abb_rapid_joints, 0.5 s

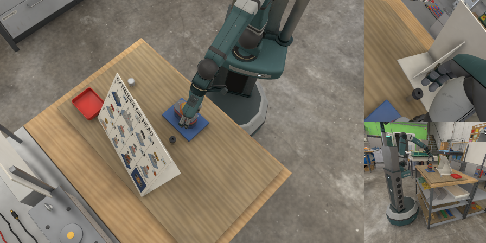R joints 20 2 115 26 0, 532 -155 974, 0 0 -100, 94 -34 0, 68, tips 18 6 125, 22 89 126, 4 89 125. Torso joints 487. Base. Camera 1040 -69 2137, -38 -9 -92, -27 96 1
MoveAbsJ [20.0,2.1,114.6,26.2,-0.2], vmax, fine, tool0;
g_MoveTo 67.7;
Set_thumb [17.6,6.4,125.0];
Set_index [21.5,88.9,125.5];
Set_middle [4.0,89.3,125.2];
Set_torso [486.6];
Set_base [0.0,0.0,0.0];

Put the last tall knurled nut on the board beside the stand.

MoveAbsJ [21.3,0.9,115.9,26.1,-0.1], vmax, fine, tool0;
g_MoveTo 71.2;
Set_thumb [15.3,3.7,124.5];
Set_index [21.5,89.7,125.5];
Set_middle [4.1,89.9,125.2];
Set_base [-0.1,0.0,0.0];
